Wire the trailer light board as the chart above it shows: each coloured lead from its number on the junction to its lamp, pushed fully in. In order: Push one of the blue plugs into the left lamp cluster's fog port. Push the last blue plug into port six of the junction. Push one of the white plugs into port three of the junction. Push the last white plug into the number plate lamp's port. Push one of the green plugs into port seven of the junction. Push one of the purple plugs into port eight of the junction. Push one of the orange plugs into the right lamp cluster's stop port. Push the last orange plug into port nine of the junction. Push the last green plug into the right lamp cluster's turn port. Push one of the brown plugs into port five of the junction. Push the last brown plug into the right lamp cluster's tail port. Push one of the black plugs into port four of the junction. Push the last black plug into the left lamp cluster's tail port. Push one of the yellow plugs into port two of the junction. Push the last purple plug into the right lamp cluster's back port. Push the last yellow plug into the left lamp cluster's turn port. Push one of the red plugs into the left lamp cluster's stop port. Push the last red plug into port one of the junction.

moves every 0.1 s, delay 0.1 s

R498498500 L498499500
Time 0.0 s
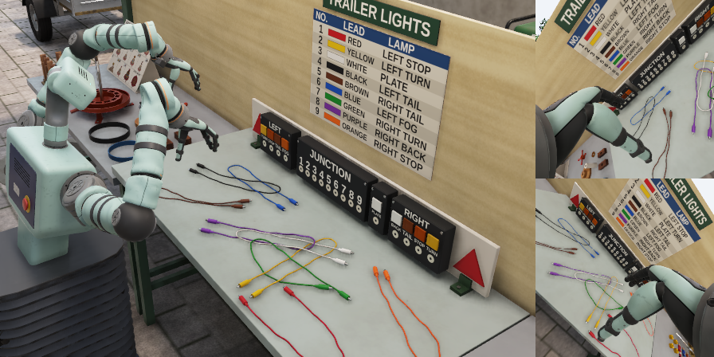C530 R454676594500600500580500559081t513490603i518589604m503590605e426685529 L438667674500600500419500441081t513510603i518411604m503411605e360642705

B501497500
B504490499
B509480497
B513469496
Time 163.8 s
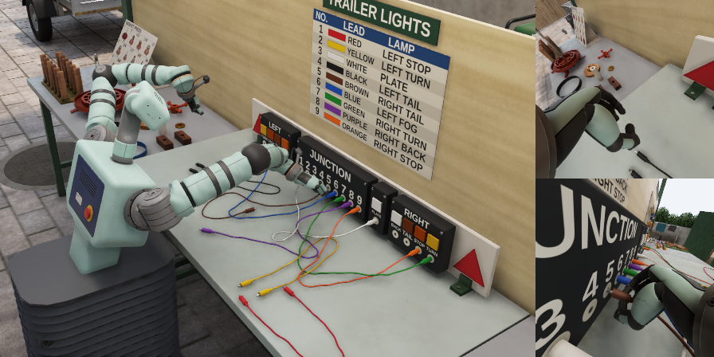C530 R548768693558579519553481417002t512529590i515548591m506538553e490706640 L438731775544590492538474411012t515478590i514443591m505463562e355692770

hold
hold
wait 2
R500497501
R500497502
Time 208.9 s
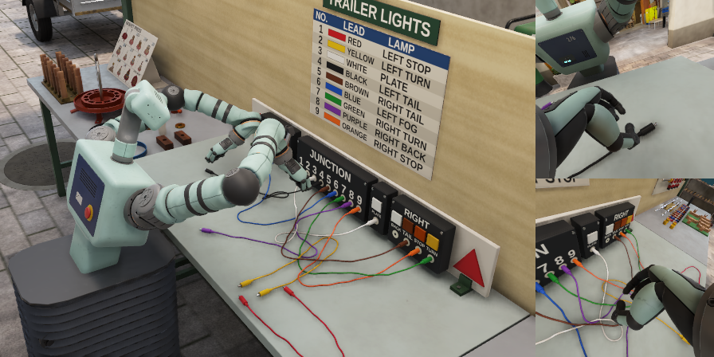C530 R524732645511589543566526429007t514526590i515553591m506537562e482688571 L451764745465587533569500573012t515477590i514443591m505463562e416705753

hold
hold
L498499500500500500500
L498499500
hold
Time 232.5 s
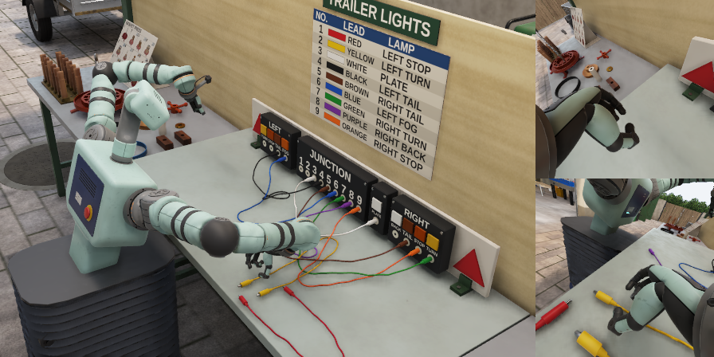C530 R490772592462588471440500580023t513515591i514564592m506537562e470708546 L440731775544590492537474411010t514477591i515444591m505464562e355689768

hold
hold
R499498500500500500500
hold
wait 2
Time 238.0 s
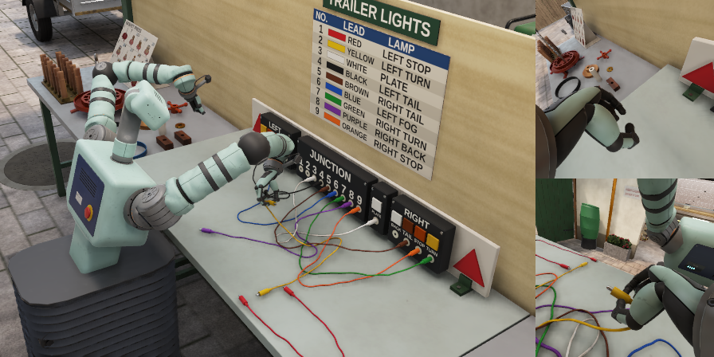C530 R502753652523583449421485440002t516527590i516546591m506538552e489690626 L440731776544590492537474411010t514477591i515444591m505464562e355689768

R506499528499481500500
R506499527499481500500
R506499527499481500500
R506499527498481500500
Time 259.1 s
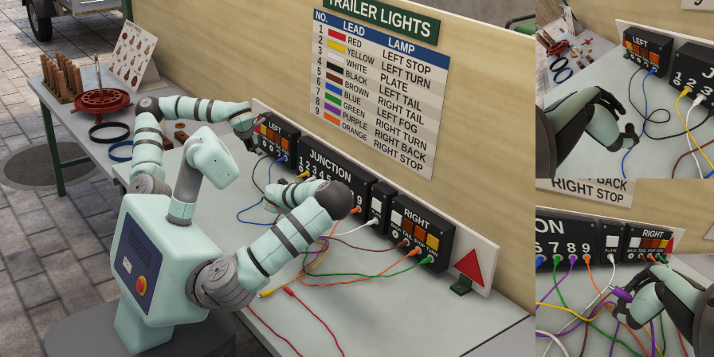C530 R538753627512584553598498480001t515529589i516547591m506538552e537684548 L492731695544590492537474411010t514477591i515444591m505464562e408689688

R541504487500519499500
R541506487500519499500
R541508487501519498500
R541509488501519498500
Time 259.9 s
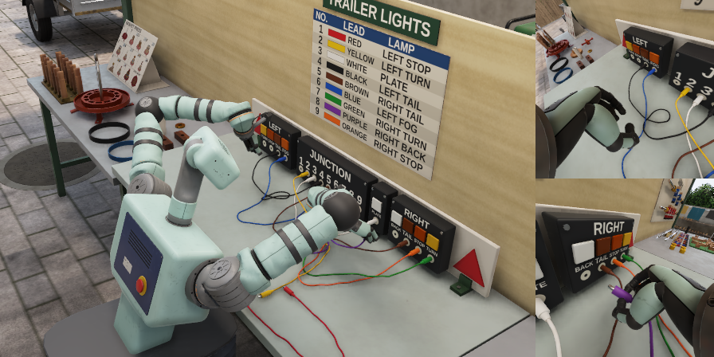C530 R576761617541583538570497429001t515529589i516547591m506538552e541693551 L492731695544590492537474411010t514477591i515444591m505464562e408689688

R518513508501512499500
R514511509500508499500
R512507508500505499500
R510503506501503499500
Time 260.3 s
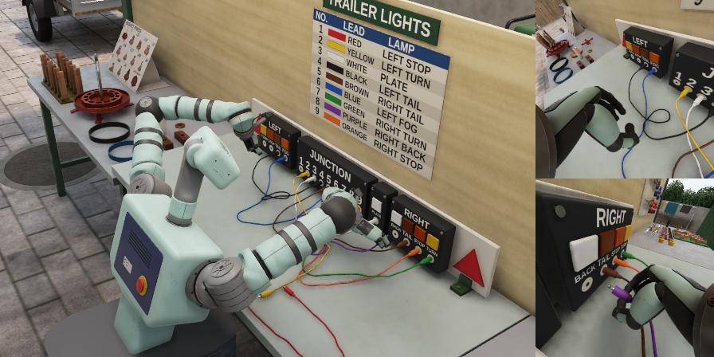C530 R586767620548583530556497417001t515529589i516547591m506538552e540702560 L492731695544590492537474411010t514477591i515444591m505464562e408689688

R507500504
R504498502
R502498501t502513494i503487492
R501499500t501508497i502490495
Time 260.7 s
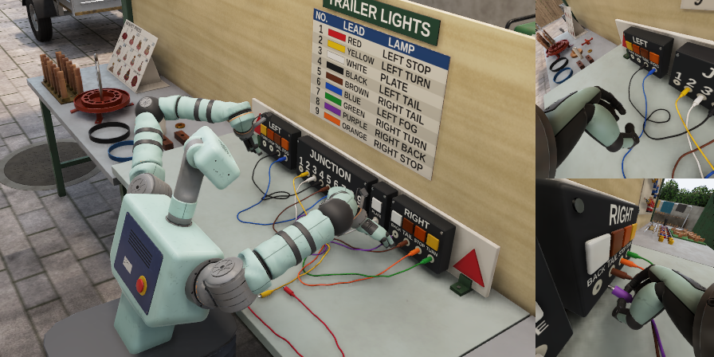C530 R589768622550582529554497416001t515529589i516547591m506538552e540705563 L492731695544590492537474411010t514477591i515444591m505464562e408689688

Rt501507498i501492496
Ri502492496
hold
hold
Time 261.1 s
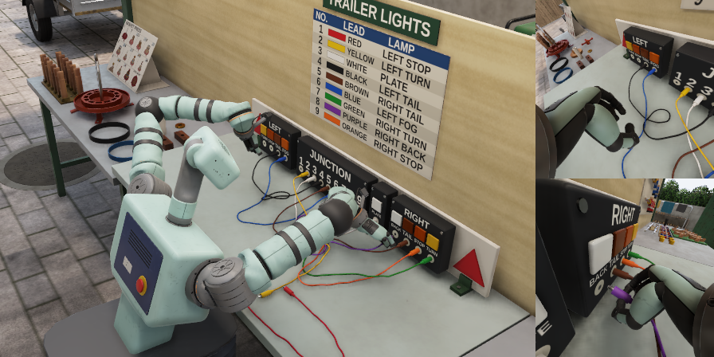C530 R590768622550582529554497416002t516528590i515547591m506538552e540705563 L492731695544590492537474411010t514477591i515444591m505464562e408689688

R500499500
R501500502
R502501503
R502501502
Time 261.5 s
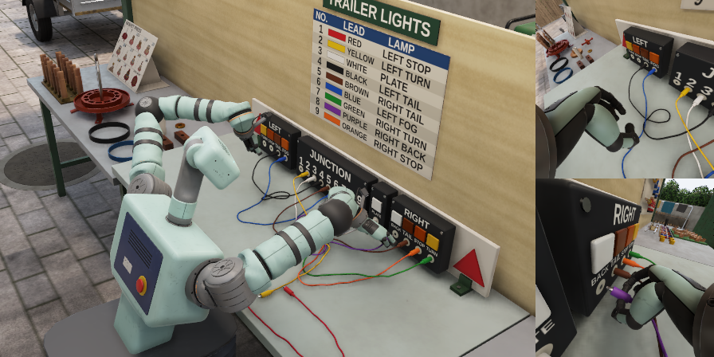C530 R590769623550582529554497416003t515528590i518547591m506538552e539706564 L492731695544590492537474411010t514477591i515444591m505464562e408689688

hold
hold
hold
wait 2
R501499499
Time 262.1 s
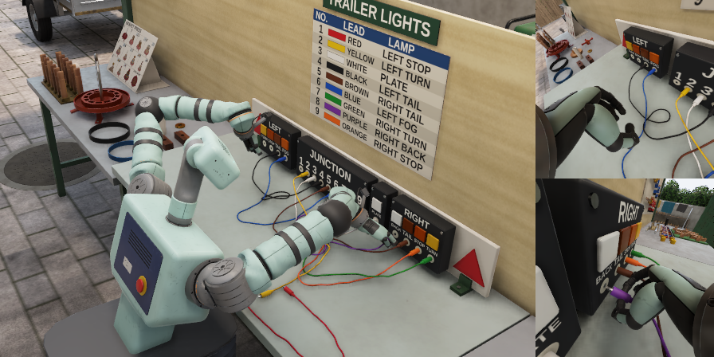C530 R590769624550582529554497416003t515528590i518547591m506538552e539707565 L492731695544590492537474411010t514477591i515444591m505464562e408689688

R502499498t502509497i499491495
R502499499
R503498500
R503498501
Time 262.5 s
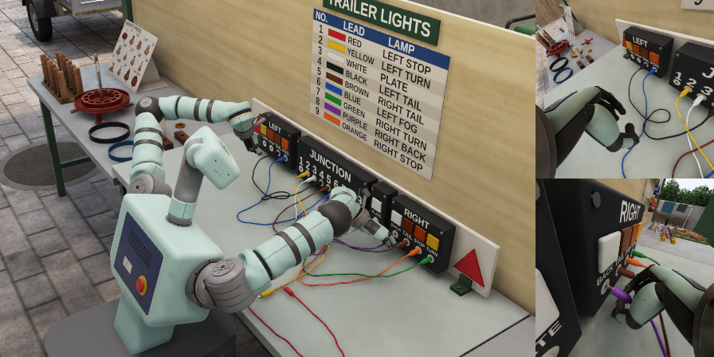C530 R591769624550582529554497416003t516527591i515547591m506538552e539707565 L492731695544590492537474411010t514477591i515444591m505464562e408689688

R503497501t501510495
R502496501t501512494i502490494m500500501
R500495500t502514493i503488493
Rt502515492i503486491
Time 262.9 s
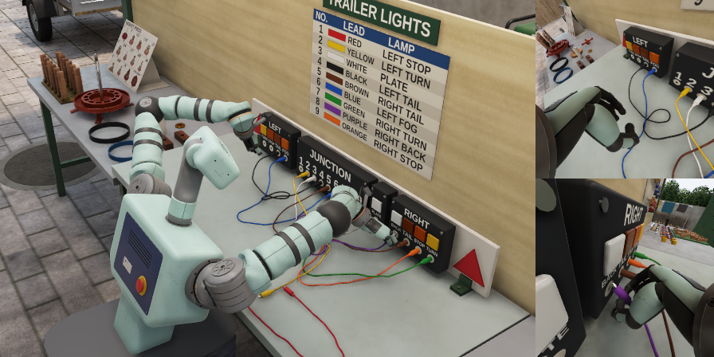C530 R592769625550582529554497416002t516528591i515547591m506538552e539708566 L492731695544590492537474411010t514477591i515444591m505464562e408689688

R500496499t502516491i502485489
Rt502518490i504484489
hold
hold
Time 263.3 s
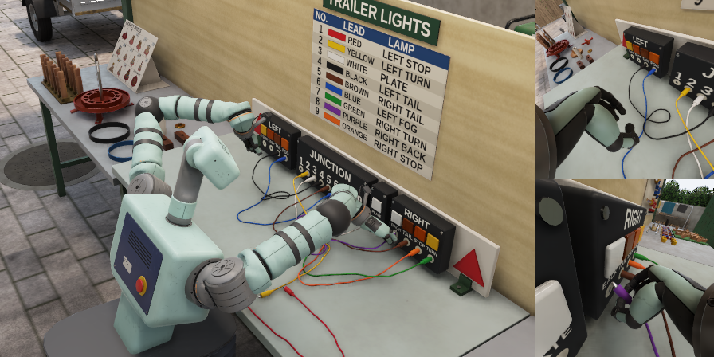C530 R592768625550582529554497416001t517529590i516547591m506538553e539707566 L492731695544590492537474411010t514477591i515444591m505464562e408689688

hold
hold
R499499498
R498499498
R497499497t501515492i503485491
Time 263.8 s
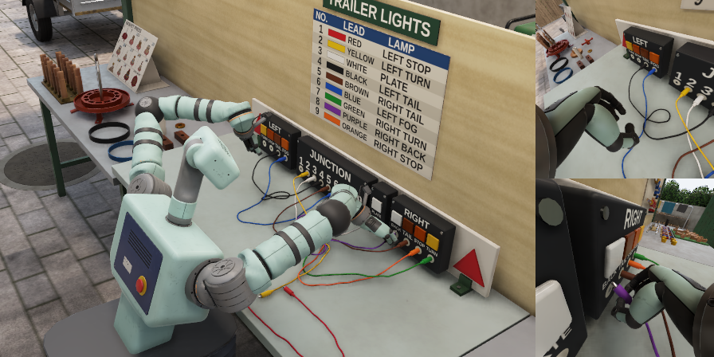C530 R592768625550582529554497416001t517529590i516547591m506538553e539707566 L492731695544590492537474411010t514477591i515444591m505464562e408689688

R496499496t500511495i502489494m500500499
R496499497t500507497i501493496
R497499498i501492496
R498500499
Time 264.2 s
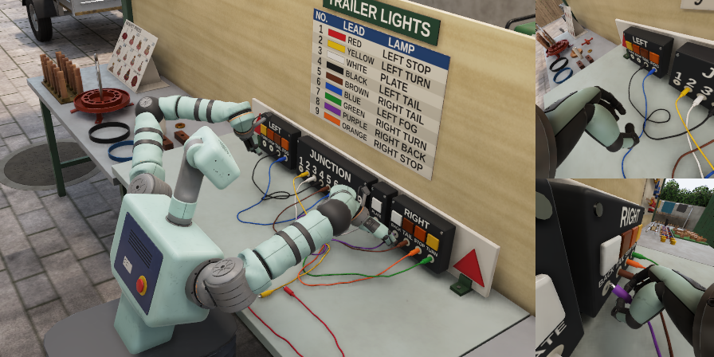C530 R591768625550582529554497416002t517528590i516547591m506538552e539706565 L492731695544590492537474411010t514477591i515444591m505464562e408689688

hold
hold
R499498498
hold
hold
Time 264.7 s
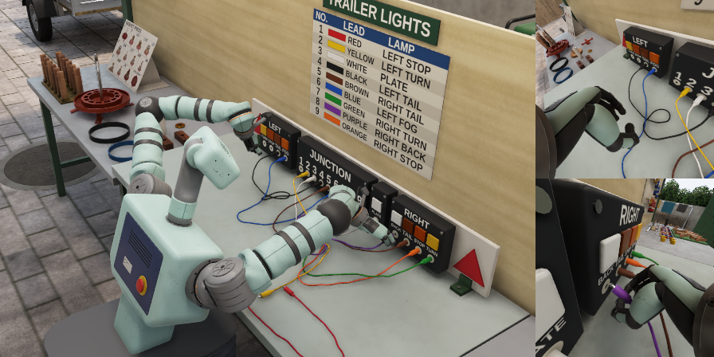C530 R590768625550582529554497416002t517528590i515547591m506538552e539706565 L492731695544590492537474411010t514477591i515444591m505464562e408689688

hold
R500499499
R500501500
R499503500
R500504500
R502502501
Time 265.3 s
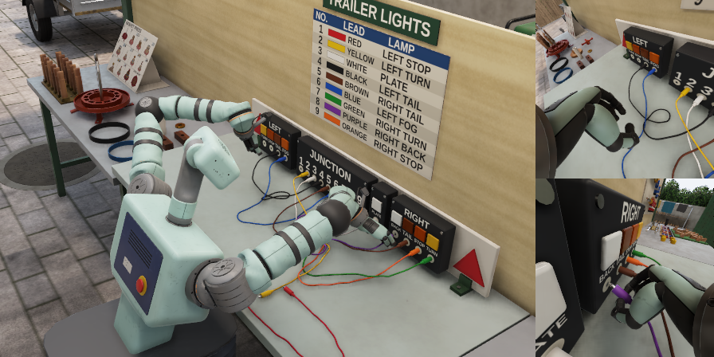C530 R590770625549582529554497416002t517528590i515547591m506538552e539707566 L492731695544590492537474411010t514477591i515444591m505464562e408689688

R503499501
R503497500
R502496500
R501495500t500509496i502491494m500500501
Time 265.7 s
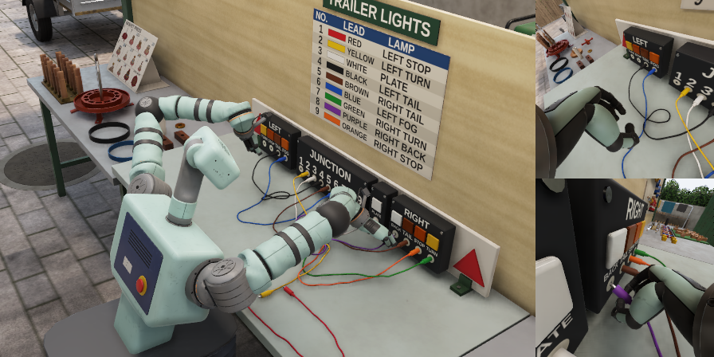C530 R591770626550582529554497416002t516528590i515547591m506538552e538709567 L492731695544590492537474411010t514477591i515444591m505464562e408689688

R501494499t501511495i502489493
R501494499t502513494i503487492
R501495499t502514493i503486491
Rt503516492i503484489
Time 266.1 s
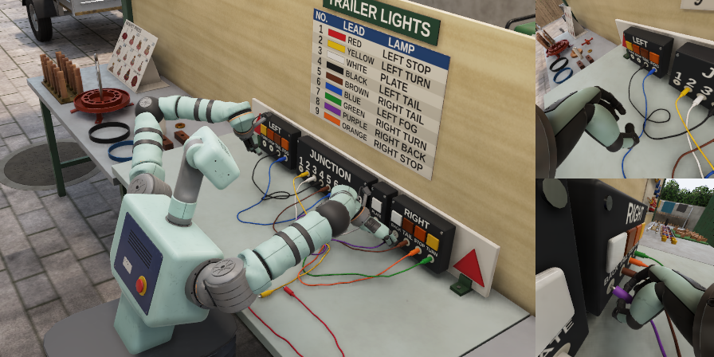C530 R592769626550582529554497416002t515529590i517547591m506538553e538708566 L492731694544590492537474411010t514477591i515444591m505464562e408689688

Rt503517491i504483488
hold
hold
hold
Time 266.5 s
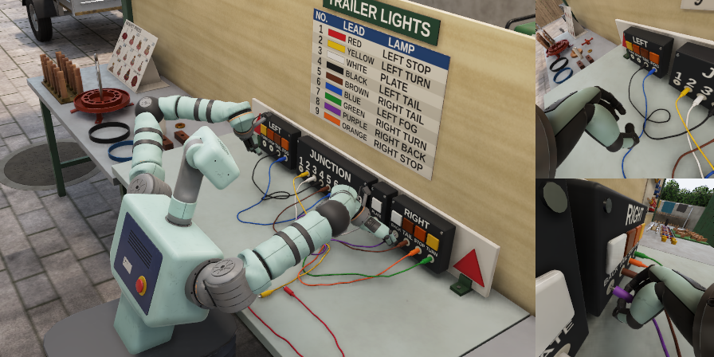C530 R592769626550582529554497416001t515529590i516547591m506538553e538708566 L492731695544590492537474411010t514477591i515444591m505464562e408689688

hold
R501496500
R501495500
R501493500
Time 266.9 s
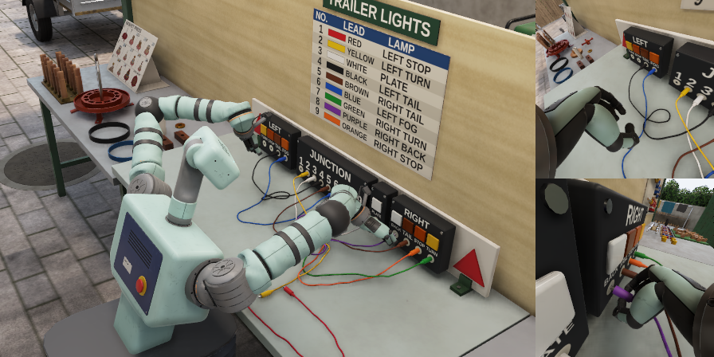C530 R592769626549582529554497416000t515530589i516547591m506538553e538708566 L492731695544590492537474411010t514477591i515444591m505464562e408689688

R501492500
R503492501
R505494503
R506495504
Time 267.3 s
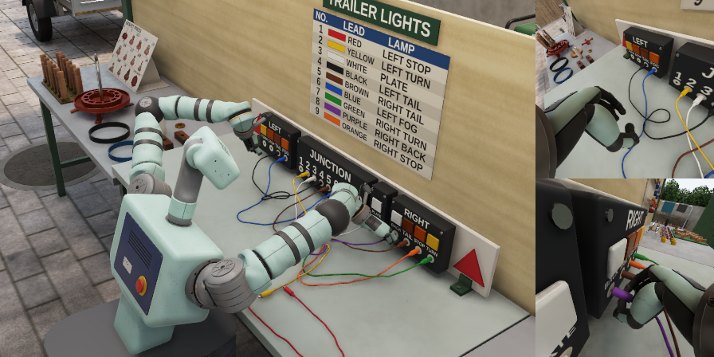C530 R592768626549582529554497416000t514529590i516547591m506538552e538707567 L492731695544590492537474411010t514477591i515444591m505464562e408689688

R507495504t503516490
R505496503
hold
R503497501
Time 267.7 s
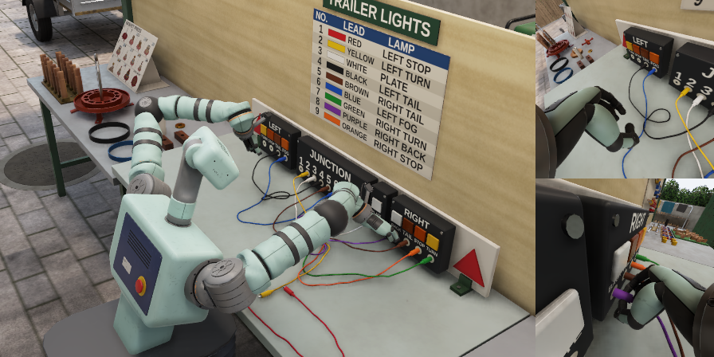C530 R593767627549582529554497416001t513529590i515547592m506538552e538709568 L492731694544590492537474411010t514477591i515444591m505464562e408689688

R501497500
R500497500
R499497499
hold
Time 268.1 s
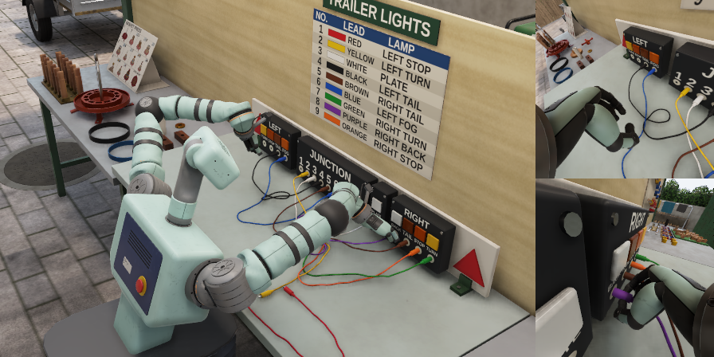C530 R593767626549582529554497416001t513529590i515547592m506538552e538708567 L492731695544590492537474411010t514477591i515444591m505464562e408689688

hold
R499498499
hold
R499498499500500500500
hold
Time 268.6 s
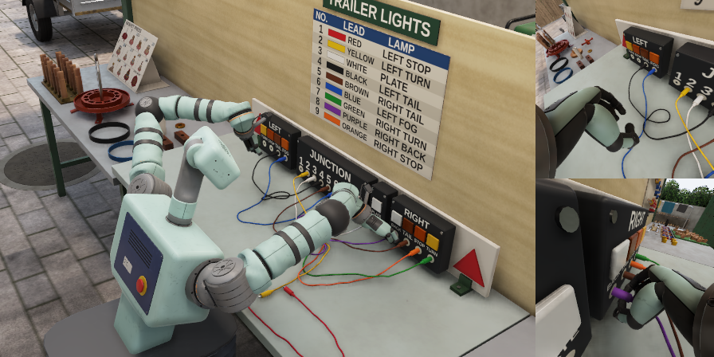C530 R593768626549582529554497416001t514529590i516547591m506538552e538708567 L492731695544590492537474411010t514477591i515444591m505464562e408689688

R499498498
hold
hold
hold
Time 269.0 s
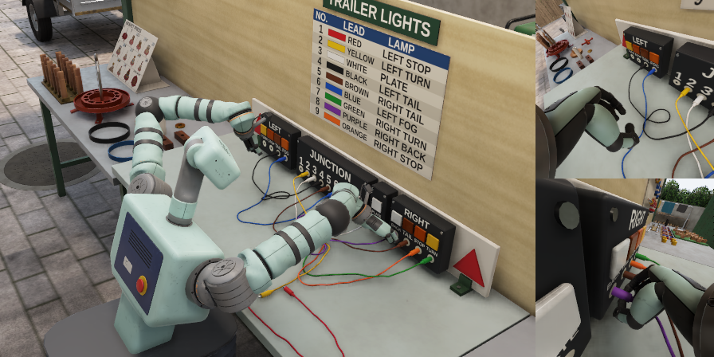C530 R593768626549583528554497416000t514529590i516546591m506538552e538708567 L492731695544590492537474411010t514477591i515444591m505464562e408689688

R499498498500500500500
hold
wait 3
Rt501510495i502491495m500500501 L500498496500498500500t500501500i500499500
R499497498t500501500i500499500 L500499492499496500500
